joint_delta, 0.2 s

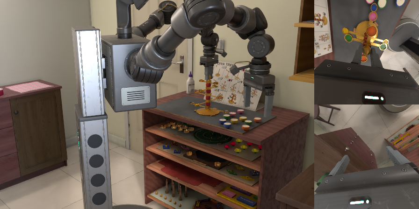R joints -12 127 11 118 -67 30 132, 381 -495 271, 0 0 -100, 0 100 0, 110. L joints 122 24 -126 94 -66 27 -85, 565 242 213, 0 0 -100, -87 -49 0, 24. Torso joints 631. Base. Camera -263 -1435 619, 29 91 -29, 95 -30 -2

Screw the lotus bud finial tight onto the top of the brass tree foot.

L504498491502510503204496 B500500500
